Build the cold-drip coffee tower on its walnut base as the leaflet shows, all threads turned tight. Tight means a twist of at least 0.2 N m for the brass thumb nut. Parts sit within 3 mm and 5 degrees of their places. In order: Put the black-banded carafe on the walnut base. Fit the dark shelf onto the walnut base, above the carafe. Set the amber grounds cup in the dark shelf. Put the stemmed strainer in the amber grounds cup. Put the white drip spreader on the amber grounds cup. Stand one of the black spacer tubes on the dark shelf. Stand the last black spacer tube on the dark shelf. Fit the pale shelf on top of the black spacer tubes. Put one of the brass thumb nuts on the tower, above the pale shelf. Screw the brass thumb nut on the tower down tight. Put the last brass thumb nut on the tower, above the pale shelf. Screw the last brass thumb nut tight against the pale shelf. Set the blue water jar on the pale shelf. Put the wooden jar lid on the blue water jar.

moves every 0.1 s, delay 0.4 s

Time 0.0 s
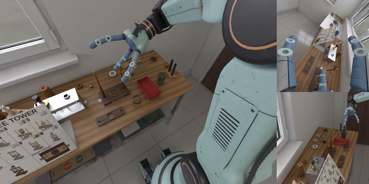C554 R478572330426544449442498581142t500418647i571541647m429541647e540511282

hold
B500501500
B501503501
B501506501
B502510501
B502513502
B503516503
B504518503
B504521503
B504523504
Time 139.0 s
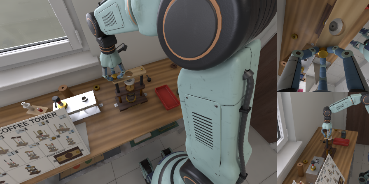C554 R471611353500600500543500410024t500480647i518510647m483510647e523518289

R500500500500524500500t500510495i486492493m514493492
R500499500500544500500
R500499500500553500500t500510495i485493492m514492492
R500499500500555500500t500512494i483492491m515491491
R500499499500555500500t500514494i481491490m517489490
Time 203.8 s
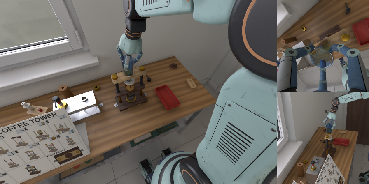C554 R488596361480597515577525441053t500466646i530517646m470517646e538510276

R500505500
R500504500
hold
R500500500
hold
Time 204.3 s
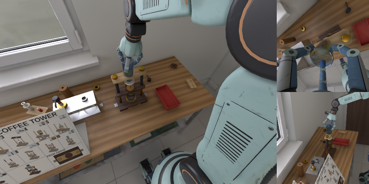C554 R488599360480597514577525441053t500466646i530517646m470517646e538510277

R500500500
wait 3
Rt500509498i487493496m513493496
Rt500504499i494497498m506497498
Rt500499500i501500500m499500500
Rt500498500i502501500m498501500
Rt500496500i504502500m497502500
Rt500491500i508505500m492505500
hold
Rm495503500
hold
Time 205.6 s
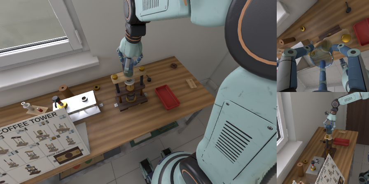C554 R488599360480597515577525441057t500464646i531518646m468518646e538510277

hold
R500498500
R500489500
R501479500500500499500t500506500i495497500m505497500
R502473503501500499500t500512500i490494500m510494500
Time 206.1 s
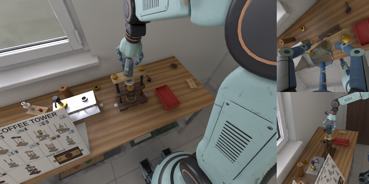C554 R488599360480597515577525441074t500455646i539523646m461522646e538510277

R504471509503501499500t500512500i490494500m510494500
R510472519507503498500t500511500i490494500m510494500
R516478528509504497500t500511500i490494500m510495500
R521489537508504496500t500502500i497498500m503499500
R523502543505504496500t500505499i492496498m507496498
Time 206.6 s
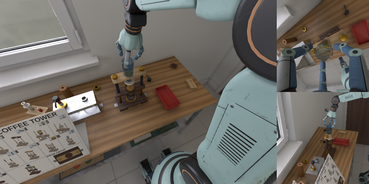C554 R489589362481597516577525442060t500463646i533519647m467519646e539509275

R522514542501503497500t500501500i498499500m501499500
R520525537499502498500t500506499i494496498m506496498
R518539533496502499500t500502501i499499501m501499501
R516550530494502498500t500502499i497498499m503498499
R514557527494502498500t500499501i501501501m499501501
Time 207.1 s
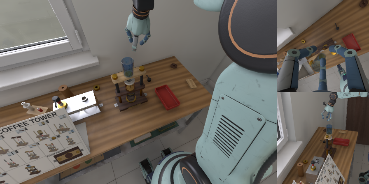C554 R499583380488595528575527439037t500473646i522513646m477513646e538511280

R512559524493502498500
R511561521493502498500m499501501
R510561519493502498500
R509556516493501499500
R507548514494501499500
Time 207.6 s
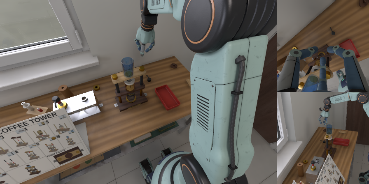C554 R509612398492598516573517434031t500476646i520512646m480512646e534525306

R505536510496501499500
R503523506498501499500
R502511502
R501503500500500500500
R500500500
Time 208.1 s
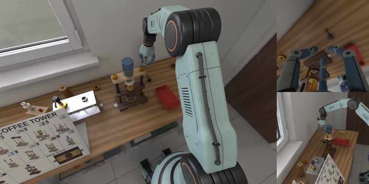C554 R514639405495600504572507431033t500476647i520512646m479512646e533540322

hold
hold
R500499500 B500498500
B500493500
B500488500
B500483500
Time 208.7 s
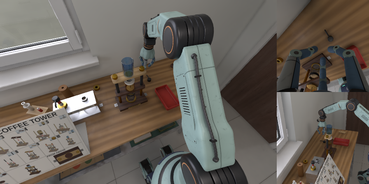C554 R514643406495600503571505430033t500476647i520512646m479512646e533545325

B500479500
B500475501
B500472501
B500469500
B499466500
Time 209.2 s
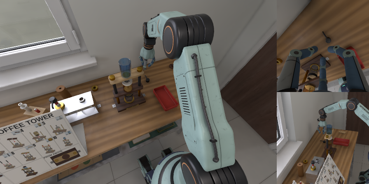C554 R515643406496600503571505430033t500476647i520512646m479512646e533545325

B499464501
B500464501
B500464500
B500463500
B500464500
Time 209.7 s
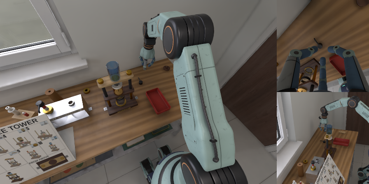C554 R515643406495600503571505430033t500476647i520512646m479512646e535545326

B500466501
B500468501
B499471500
B499474500
B500477500
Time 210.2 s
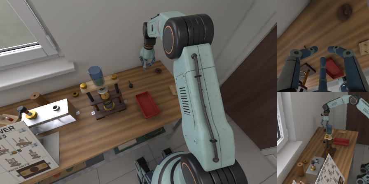C554 R514643406495600503571506430033t500476647i520512646m479512646e534545326

B500481500
B500486500
B500491501
hold
hold
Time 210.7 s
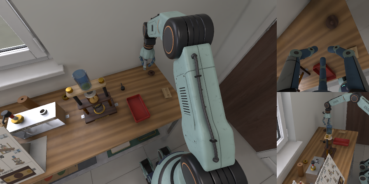C554 R514643406495600503571506430033t500476647i520512646m479512646e533545326

R504507507499501499500
R509515516499502498500
R514526525498502498500
R516533530498502498500
R514537526499502498500
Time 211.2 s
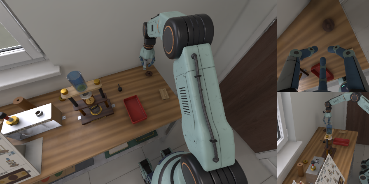C554 R515643407496600503571505430033t500476647i520512646m479512646e533546327

R510536518500502498500
R506530510500501499500
R502522504
R501511501
R500503500
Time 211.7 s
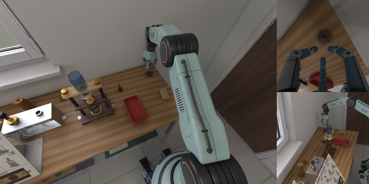C554 R521657418499600500569500428033t500476647i520512646m479512646e534564337

hold
hold
hold
hold
hold
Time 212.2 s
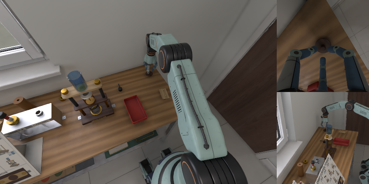C554 R523667421500600500568500427033t500476647i520512646m479512646e535573340

R500507500
R500514501t500505500i496498500m504498500
R500515501
R500513501t500505500i496498500m504498500
R500507500t500502499i498498499m502499499
Rt500506498i494496497m506496497
Rt500502499i498499499m502499499
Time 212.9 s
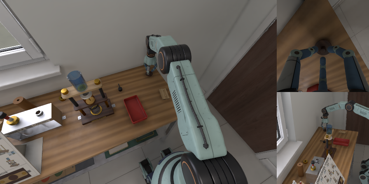C554 R523671421500600500568500427029t500478647i519511646m481511646e535575341

Rt500504498i495497498m505497498
Rt500502501i499500502m501500502
hold
Rt500499500i501500500m499500500
Rt500502498i495497497m504497497
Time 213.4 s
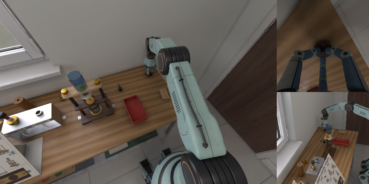C554 R523674421500600500568500427016t500484645i514508645m486508645e535577341

Rt500505496i491495494m508495494
Ri493496496m507496496
Rt500506498i493496497m508496497
Ri493496497
hold
hold
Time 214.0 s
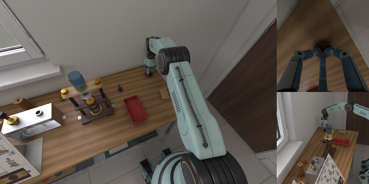C554 R523674421500600500568500427014t500485645i512507645m487507645e535577341

R499490499
R497478498500499500500
R492466493500497500500
R487460487500494500500
R482453482500492500500
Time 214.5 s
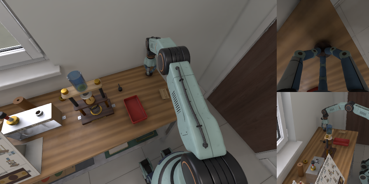C554 R523673421500600500568500427013t500486645i512507645m487507645e535576341

R477447478499491500500
R473446475499490500500
R471448473499490500500
R468450472499490500500
R466454470499491500500
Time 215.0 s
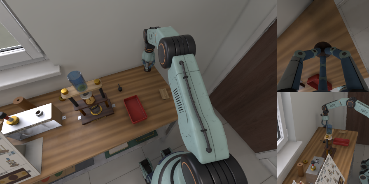C554 R518655416500600500574500433013t500486645i512507645m487507645e532561335

R463455469500491500500
R462457468500491500500
R461459467499492500500
R460461467499492500500
R460463467499492500500
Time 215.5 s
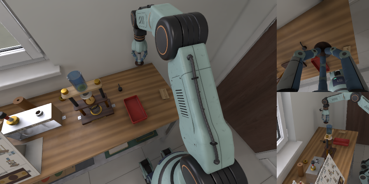C554 R499624400500600500586500449013t500486645i512507645m487507645e525538318

R459463466499492500500
R458464465499492500500
R458466464500491501500
R458470461500490501500
R458472460499490500500
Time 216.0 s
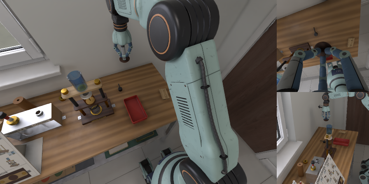C554 R479605384500600500592500462013t500486645i512507645m487507645e521530307

R457477458499488500500
R458484457499487500500m507495496
R462489458499488500500
R468495463500489501500
R475498471500491501500
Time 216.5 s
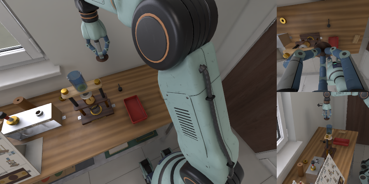C554 R456586363500600500598500479013t500486645i512507645m487507645e513526297

R481500479499494500500
R487504486499496500500
R491507490500497500500
R496504494500498501500
R499501498
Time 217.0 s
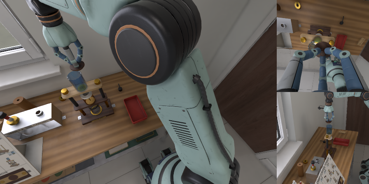C554 R437581342500600501600500500013t500486645i512507645m487507645e507525290

hold
hold
hold
hold
R500500500
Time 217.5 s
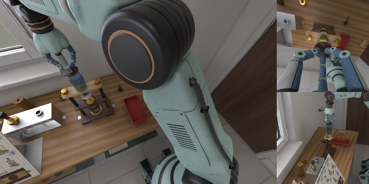C554 R432583337500600500600500505013t500486645i512507645m487507645e505526288

hold
R501502501
R502504501
R501505501
R500505500
R500506500
R500505500
R500505500
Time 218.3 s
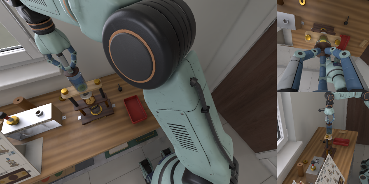C554 R433584337500600500600500505013t500486645i512507645m487507645e505525288

R500506500
R500505500
R500505500
hold
R500499500
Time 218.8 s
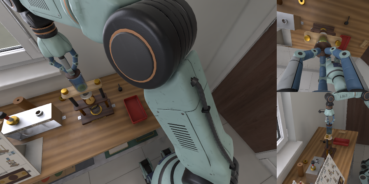C554 R433587337500600500600500505013t500486645i512507645m487507645e505525288

R500499500
hold
hold
hold
hold
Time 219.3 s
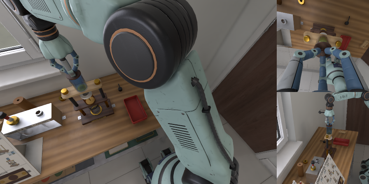C554 R433588337500600500600500505013t500486645i512507645m487507645e506525288

hold
R500502500
R500505500
R500506500
R500508501
R500509500
R500509500
R500510500
R500512500499500499500
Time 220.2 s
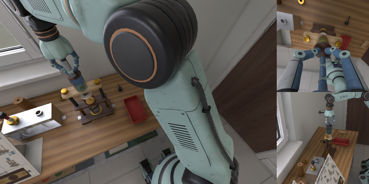C554 R433589338500600500600500505013t500486645i512507645m488507645e506525288

R500514500
R500516500
R499501501500500500500
R499501501500500499500
hold
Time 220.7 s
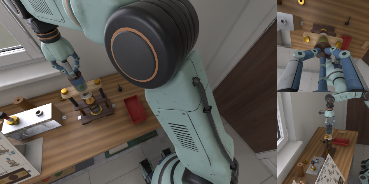C554 R432590338499600500600501505013t500486645i512507645m488507644e506525289

hold
hold
hold
R500500500
hold
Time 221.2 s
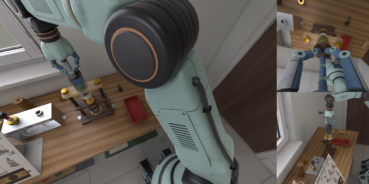C554 R433590338499600500600501505013t500486645i512507645m487507645e506525288

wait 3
Rt500503499i496498498m505498498
R500502500t500501500i499500500m501500500
R500502500499500499500t500498500i502501500m498501500
Rt500496500i503502500m496502500
hold
Rm498501500
Ri502501500
Rt500497501
hold
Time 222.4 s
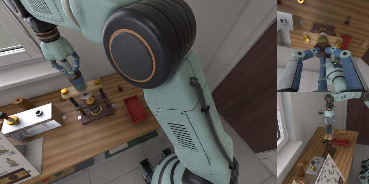C554 R433590338500600499600500505017t500484645i514508645m485508645e505526289

Rt500497501m499501500
Rt500497501
Rt500496501
hold
R500496500
R501487501501500501500t500497502
R507478502503500503500t500488501i511507501m490506501
R517475504506500506500i512507502
R530479507508500508500m491506501
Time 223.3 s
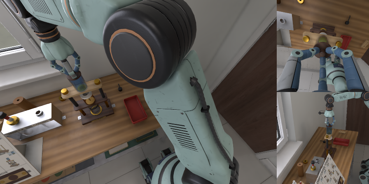C554 R433589338500600499600500505023t500480645i516509645m483510645e505526289

R543487510508500507500i505503501m495503501
R548496512507500505500t500499500
R547504512506500504500
R541509510505500504500i501501500
R529509507504500503500
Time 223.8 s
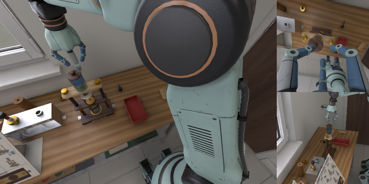C554 R445579341490599510599510506047t500468646i527515647m473516646e521515281

R517506504503500501500
R506503502
hold
hold
hold
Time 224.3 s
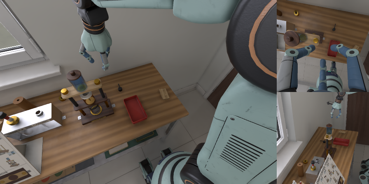C554 R463582346483597518598516507049t500468646i528516647m472516646e535509273

hold
hold
hold
hold
hold
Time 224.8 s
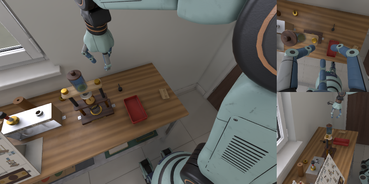C554 R464582346483597519599516507050t500468646i529517647m472516646e536509272

hold
hold
hold
hold
hold
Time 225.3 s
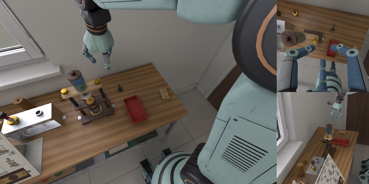C554 R464582346483597519599516507050t500468646i529517647m472516646e536509272

done
